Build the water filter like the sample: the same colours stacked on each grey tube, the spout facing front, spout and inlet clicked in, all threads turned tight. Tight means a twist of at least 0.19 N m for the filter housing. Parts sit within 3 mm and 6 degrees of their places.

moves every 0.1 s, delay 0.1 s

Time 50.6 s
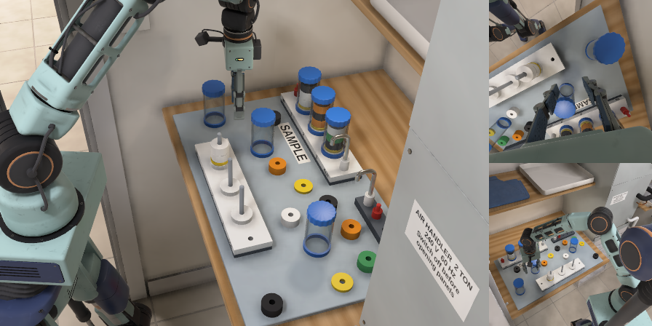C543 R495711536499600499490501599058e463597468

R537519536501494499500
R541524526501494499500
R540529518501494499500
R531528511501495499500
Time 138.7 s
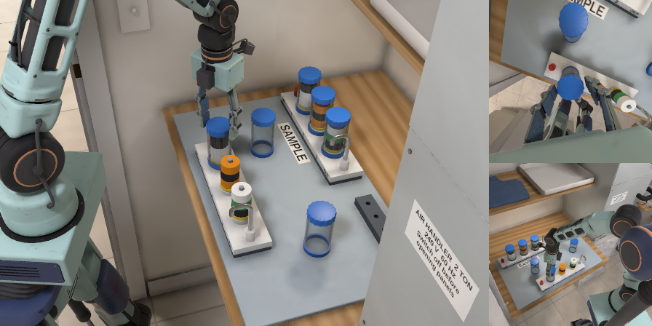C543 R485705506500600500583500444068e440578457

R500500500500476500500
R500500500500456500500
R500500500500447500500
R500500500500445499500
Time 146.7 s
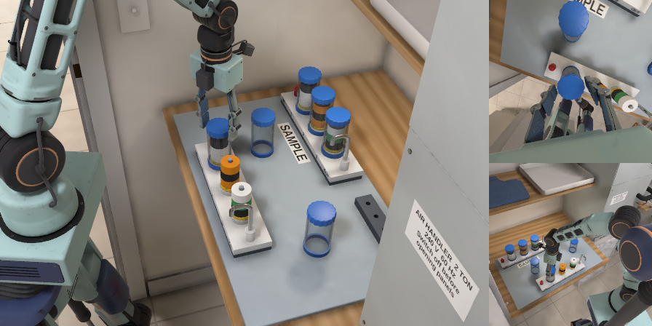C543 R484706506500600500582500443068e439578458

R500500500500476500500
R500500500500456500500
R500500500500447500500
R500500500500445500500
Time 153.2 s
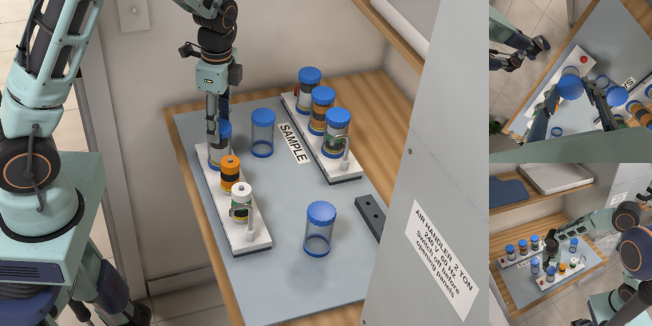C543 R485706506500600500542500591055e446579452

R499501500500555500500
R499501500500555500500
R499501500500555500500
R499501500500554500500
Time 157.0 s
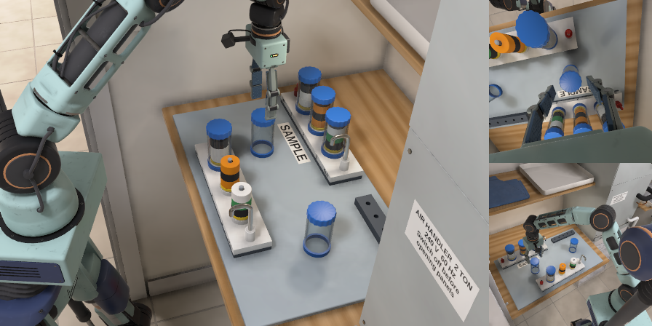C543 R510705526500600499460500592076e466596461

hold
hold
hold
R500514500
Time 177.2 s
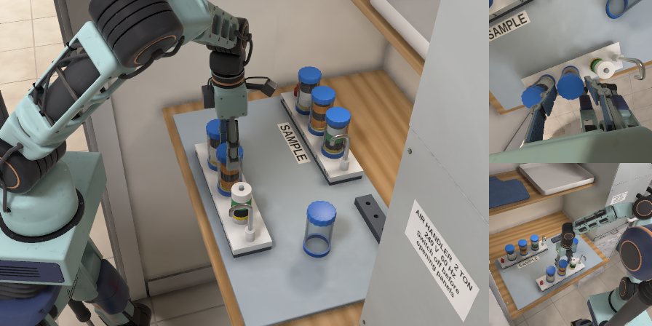C543 R491705485500600500532500405068e466589414

R500501500500469500500
R500501500500490500500
hold
R499500500500500500500
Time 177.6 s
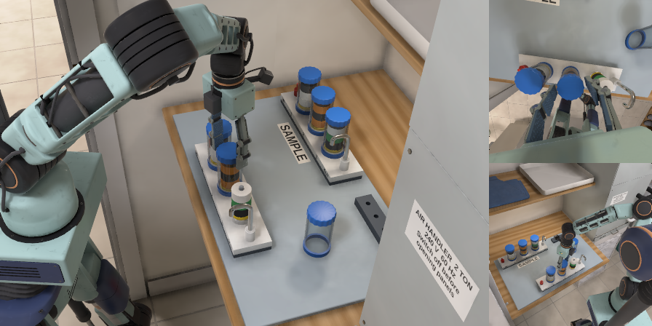C543 R491706485500600500565500424068e470595409

R500500500
hold
R500500500500500500483
R500500500
hold
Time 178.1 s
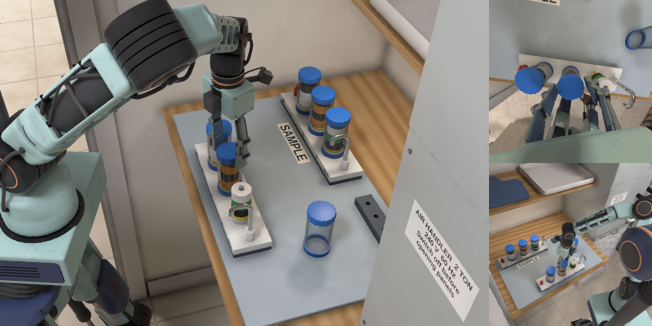C543 R491706485500600501566500424061e470595409

hold
R500500501500504500500
R500500501500523500500
R500500501500544500500
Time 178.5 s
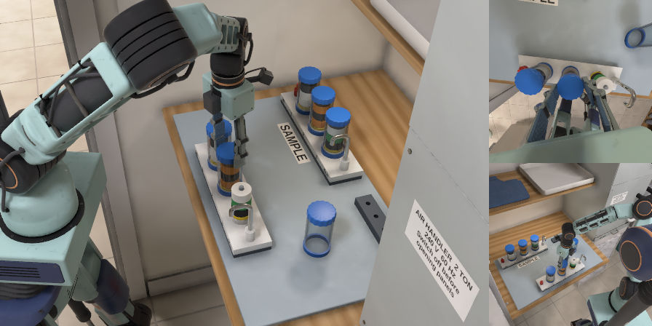C543 R491706485500600500561500420056e470595410

R500500501500554500500
R500501500500555500500
R500501500500555500500
R500501500500554500500
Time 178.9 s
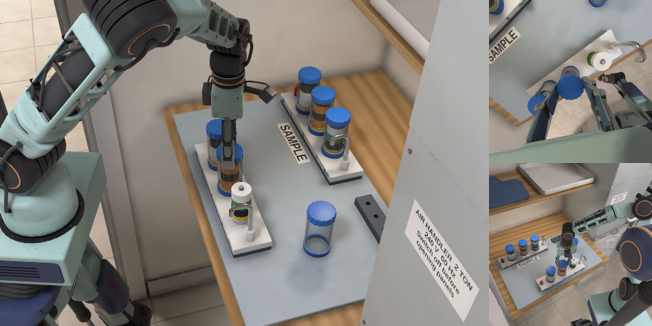C543 R491706485500600500485500401056e464588417

R500501500500554500500
R500501500500555500500
R500501500500555500500
R500501500499556500500
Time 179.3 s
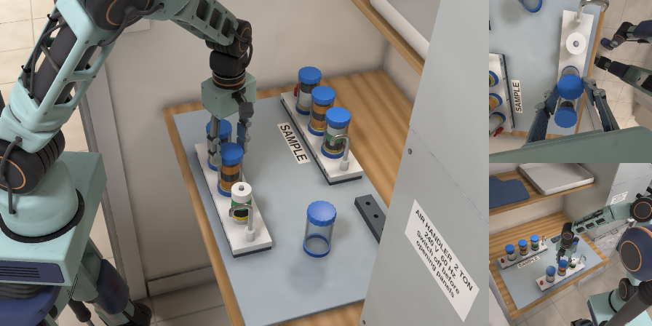C543 R491706485499600501417500444056e457582425

R500501500499555500500e489493515
R499501500499554500500
R499501500500555500500
R499501500500555500500
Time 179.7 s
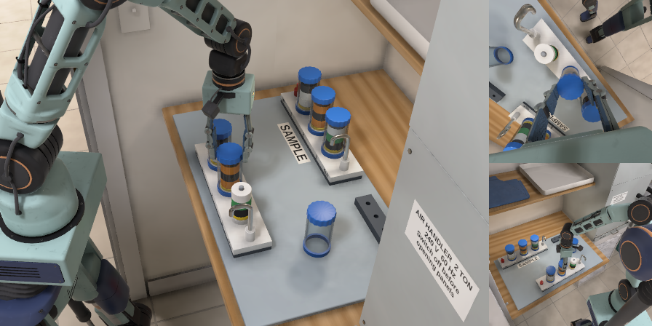C543 R491706485500600500403500523056e452579432

R499501500500555500500
R499501500500555500500
R499501500500555500500
R499501500500554500500
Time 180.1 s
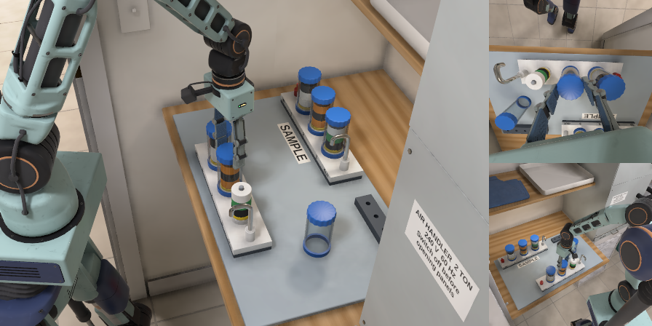C543 R491706485500600500452500588056e447577437

R499501500500555501500
R499501500500555501500
R499501500500555500500
R499501500500556500500e496499506
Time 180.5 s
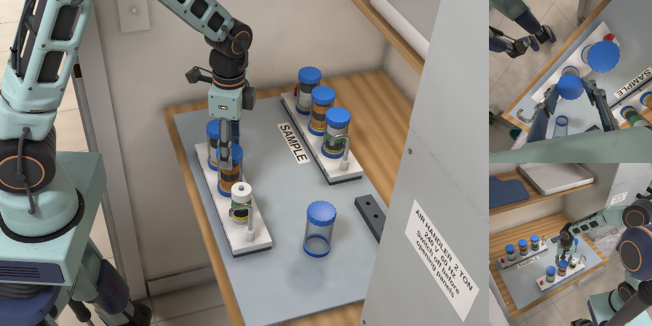C543 R491706485500600500531500595056e444576442

R499501500500556500500
R499501500500555500500
R499501501500555500500
R499501501500555500500
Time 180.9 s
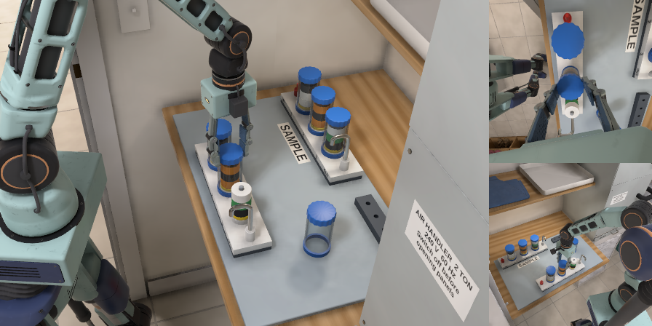C543 R491707485500600500591500540056e442575445

R499501501500555500500
R500501501500554500500
R500501500500548500500
R500501500500540500500
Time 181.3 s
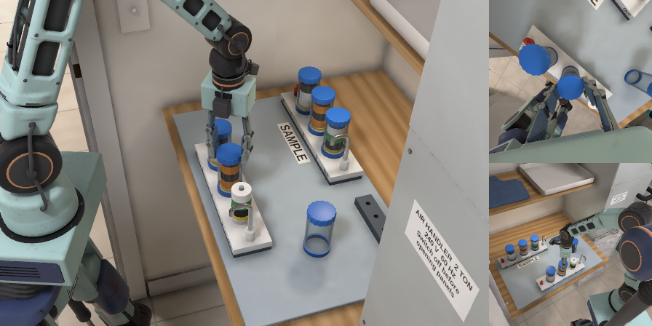C543 R491707485500600500592500461056e440575448

R500501500500531500500
R500501501500522500500
R500501500500512500500
hold
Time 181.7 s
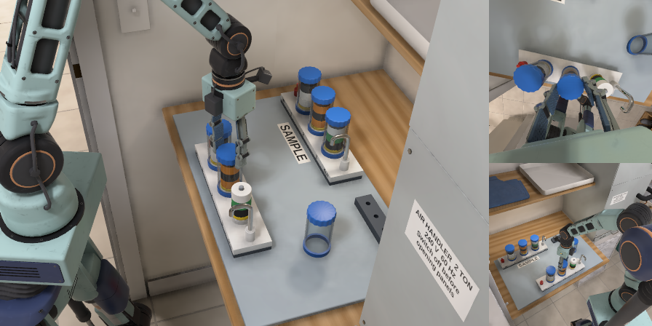C543 R491707485500600500570500428056e439575450

hold
R500501500500501500512
hold
hold
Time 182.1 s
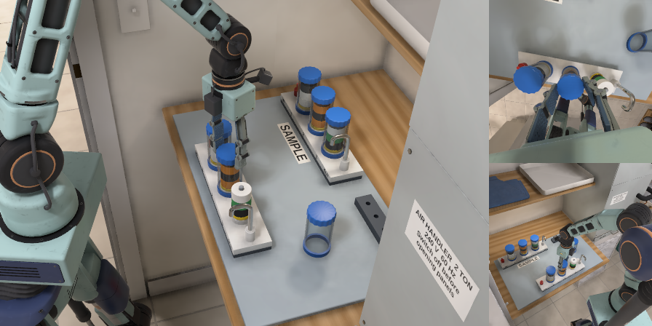C543 R491707485500600500568500427062e439575451

hold
R500498500500500500508
R500493501
R500486500500498500500
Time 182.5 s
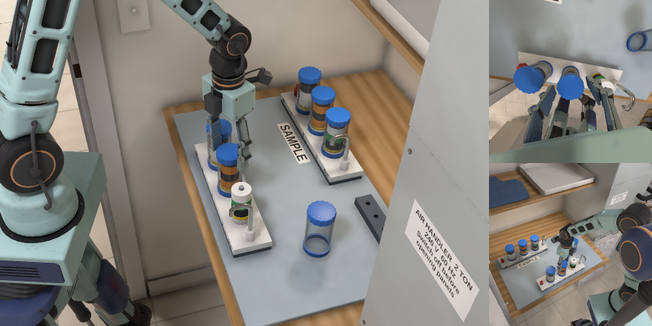C543 R491706485499600500568500427076e438575451

R504480497500487500500
R510478492500475500500
R520485485500463500500
R528493478500455500500
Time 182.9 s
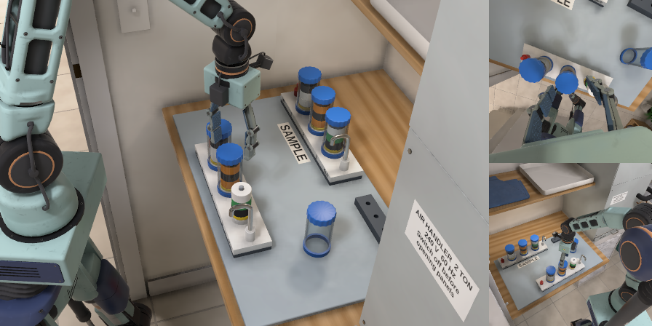C543 R494698483500600500585500447076e435573447

R533499474500451500500
R536501472500449500500
R536502472500449500500
R537503471500449500500e526510484
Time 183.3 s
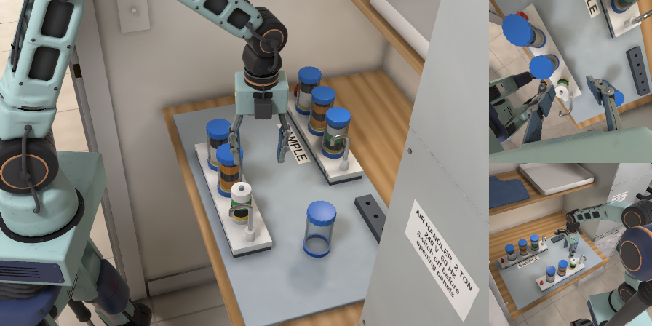C543 R508698472500600500599500517076e443575443

R537503471500449500500e527511481
R537503471500450499500
R536504472500450499500
R533506473500451499500
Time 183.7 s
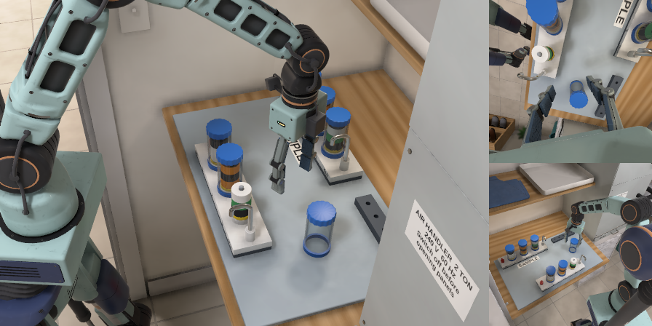C543 R525699459499600500559500581076e454580435

R530510476500453499500
R525512481500457499500
R515514489499469500500
R506514495499481500500
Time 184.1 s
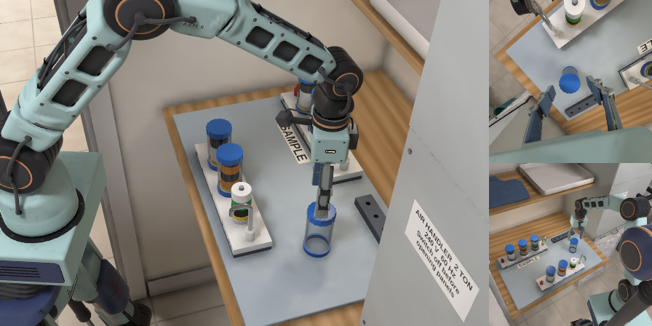C543 R537703450499600500497500600076e464587427

R501509499500491499500
hold
hold
hold
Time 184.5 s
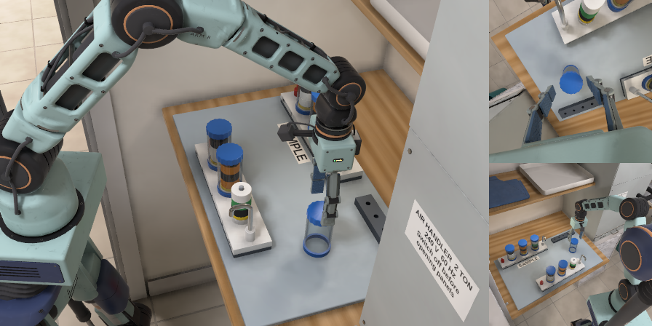C543 R538706449500600500485500599076e467589426

hold
hold
R501513500
R501524501
R501521501
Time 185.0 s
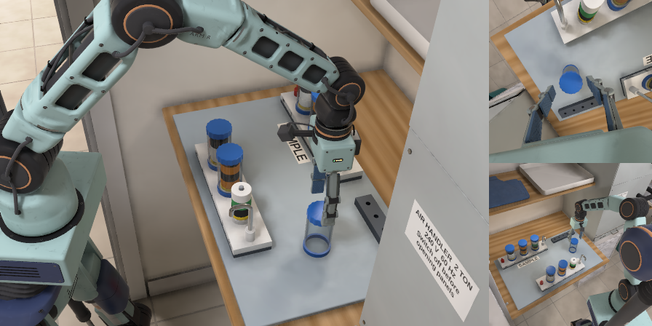C543 R538708449500600500485500599076e468590426

R500508500500500500476
R500501499
hold
hold
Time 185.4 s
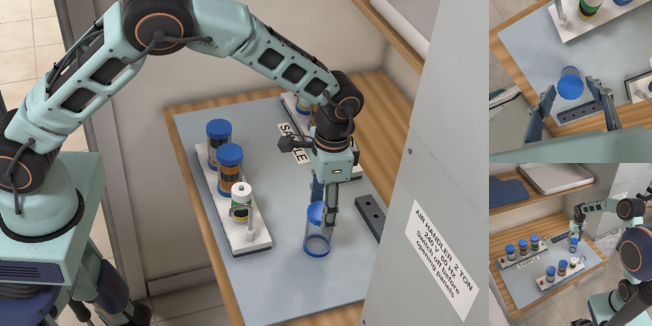C543 R538714450500600500485500599068e470592426

hold
hold
R500499500499499500500
R500493500499496500500
R499486501500490500500
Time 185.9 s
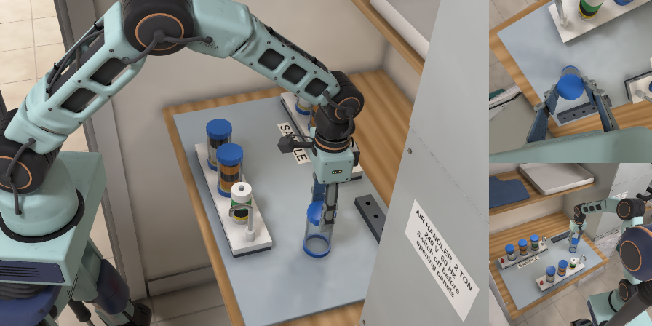C543 R538714450500600500484500599056e470592426

R493479503501476500500
R487475505500463500500
R482474507500455500500
R478475508500452501500e481487487
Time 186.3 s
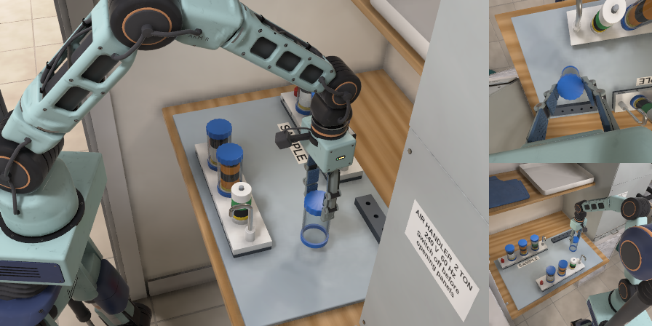C543 R535705451500600500452500588056e465588424

R476476509500449501500e480488487
R475476509500449501500e480488490
R476477510500450501500
R475477510500450501500
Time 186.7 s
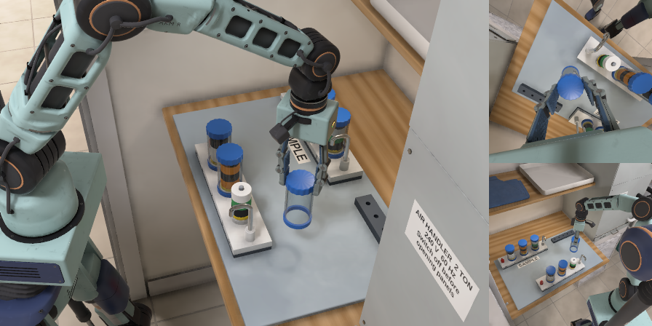C543 R525695454500600500405500532056e456582419

R475479509500450500500
R474480509500450500500
R474480510500450501500
R474482510499450501500e480492495
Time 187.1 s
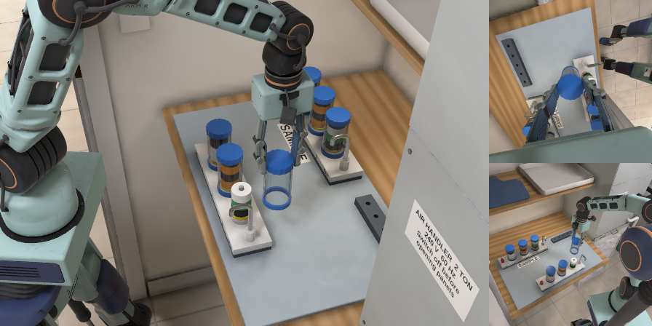C543 R514685458501600500409501458056e446577417

R475485510500449501500
R476488509500450501500
R479494508500453501500
R482500507500458501500
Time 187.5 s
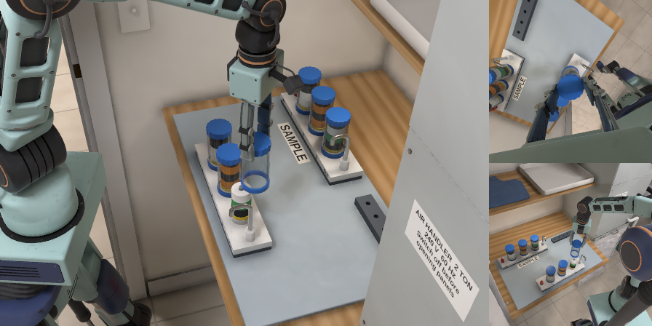C543 R503678462500600500463500407056e437573416

R489506504500469501500
R496510502500481500500
R499507501501490500500
hold
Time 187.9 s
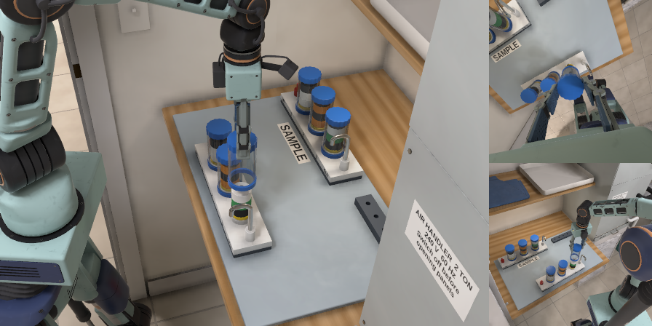C543 R498680464500600499510499401056e437574413

R500500499
hold
hold
hold
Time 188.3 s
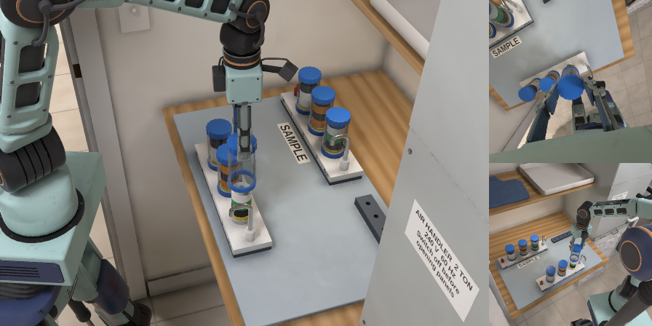C543 R498681464500600500514500401056e437574412

R500509500500492500500
R500520500500484500500
R500530500500482500500
R500535500500482500500
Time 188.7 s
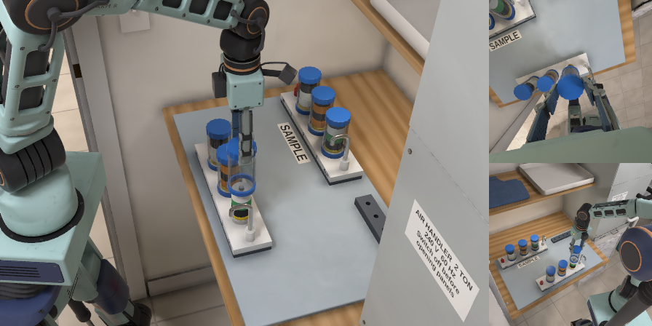C543 R498685464500600500525500403056e441576410

R500539500500481500500
R500537500500482500500
R500525501500489500500
R500512501
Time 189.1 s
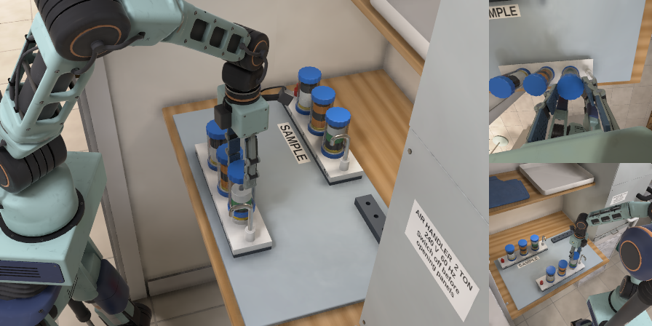C543 R498701464499600500550500414056e453583406

hold
hold
hold
hold
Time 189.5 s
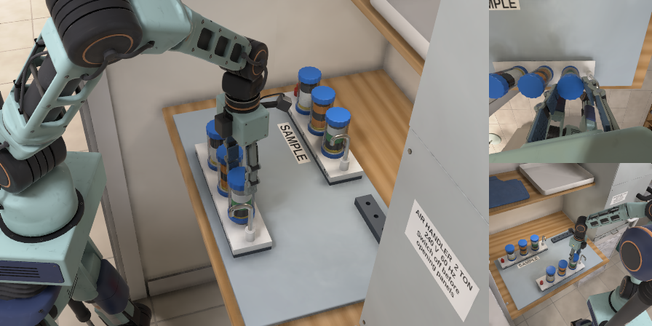C543 R498704464499600500553500415056e455584406

R500501500500523499500
R500501500500547499500
R500501500500556500500
R500501500500556500500
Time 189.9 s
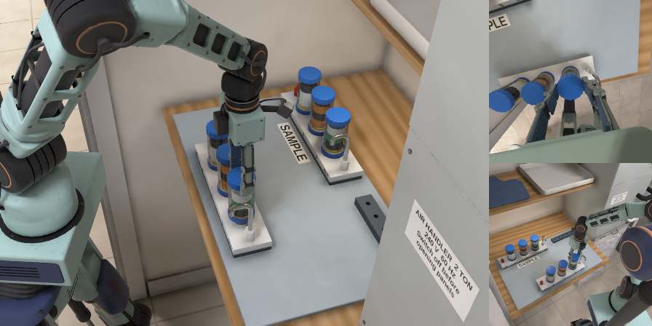C543 R498704464500600500522500403056e453582410

R500501500500556500500
R499501500500555500500
R499501500499556500500
R499501500499556500500
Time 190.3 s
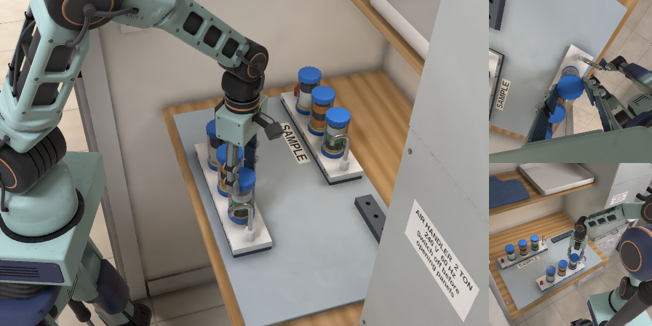C543 R498704464500600500442500418056e448578419

R499501500500556500500
R499501500500556500500
R499501501500555500500
R499501501499555500500
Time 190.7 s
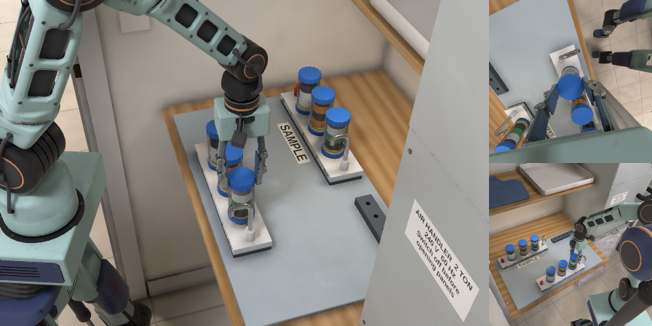C543 R498704464500600500401500488056e445575425

R499501501499555500500
R500501501500556500500
R500501501500556500500
R500501501500556500500
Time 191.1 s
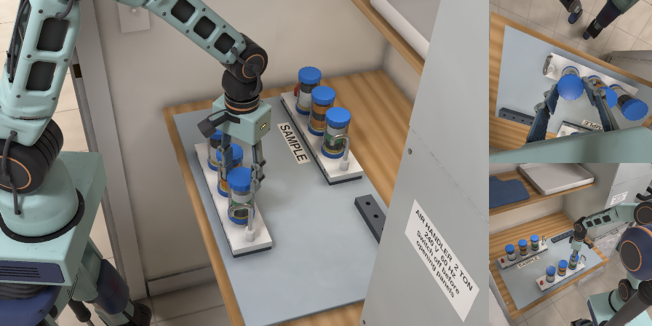C543 R498705464500600500425500566056e443575430

R500501501500556500500
R500501501500555499500
R500501501500555499500
R500501501500555500500
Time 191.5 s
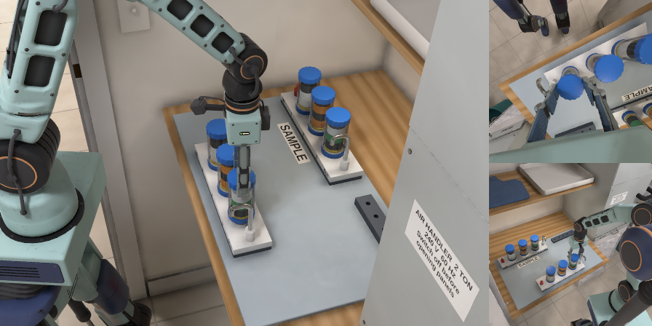C543 R498705464500600500499500600056e442574434

R501501501500556500500
R501501501500556500500
R501501501500555500500
R501501501500556500500
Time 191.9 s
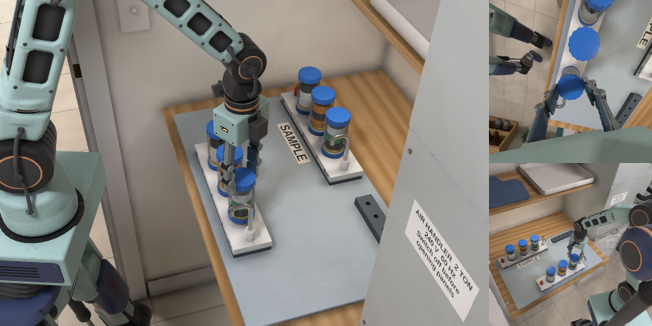C543 R498705464500600500573501568056e440574438

R501501501500556500500
R501501500500555500500
R501501500500555500500
R501501500500556500500
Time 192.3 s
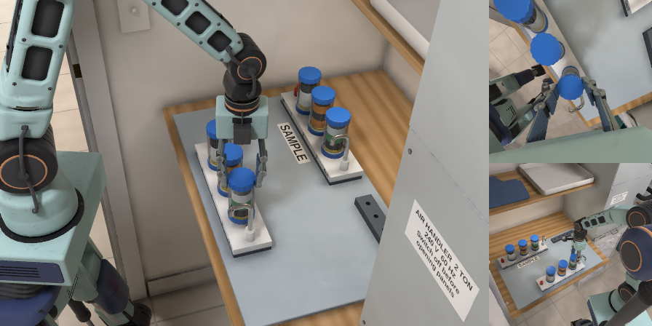C543 R498705464499600500600501492056e439574441

R501501500500556500500e499500504
R501501500500552500500
R501501500500533500500
R500501500500512500500
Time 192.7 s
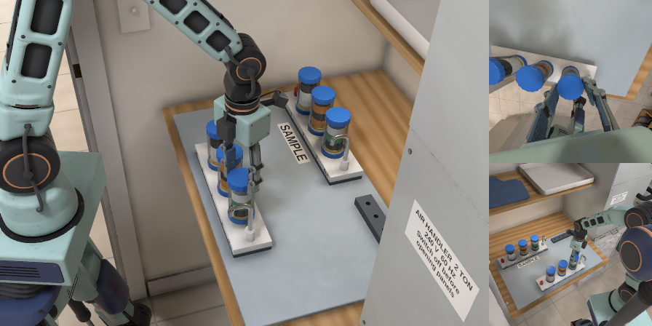C543 R498705464499600500562500422056e439574443

hold
hold
R501501500500499500512
hold
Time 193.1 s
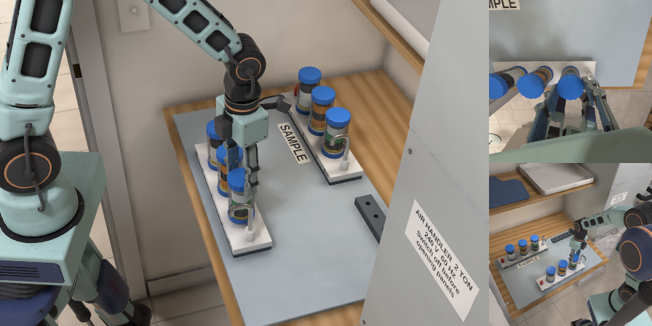C543 R498705464499600500553500415056e438574444

hold
hold
R499500500500496500500
R499499500500477500500
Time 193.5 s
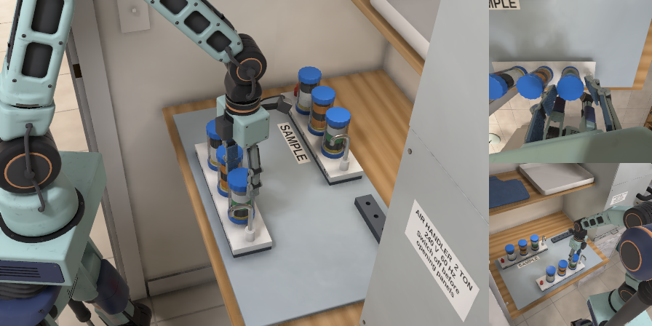C543 R498705464499600500554500416068e439574444

R500499500500457500500
R500500500500448500500
R500500500500446500500
R500500500500445500500
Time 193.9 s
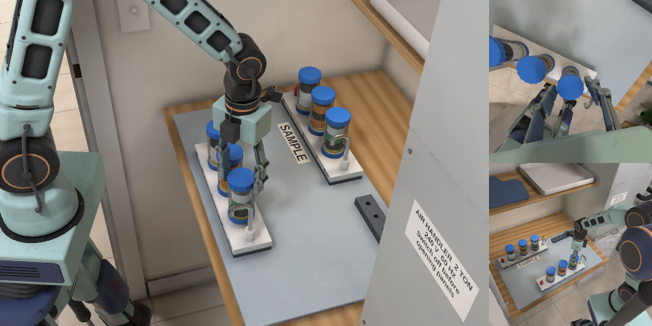C543 R498705464499600500589500455068e439574442

R500500500500445500500
R500500500500445500500
R500500500500446500500
R500500500500446500500
